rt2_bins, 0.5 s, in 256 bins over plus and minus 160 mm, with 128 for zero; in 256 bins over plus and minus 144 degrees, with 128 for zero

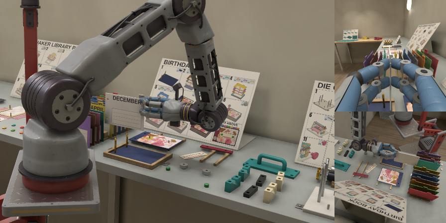R 557 404 162, -76 65 -5, 65 76 -1, 0, tips 18 -5 145, 18 6 146, -18 6 146, -18 -6 145. Base. Camera 326 -1056 557, 20 94 -27, 98 -19 6

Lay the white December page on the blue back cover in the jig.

0 153 98 125 107 141 123 255 128 128 128 128 128 128 128 128 128 128 128 128 128 128 128
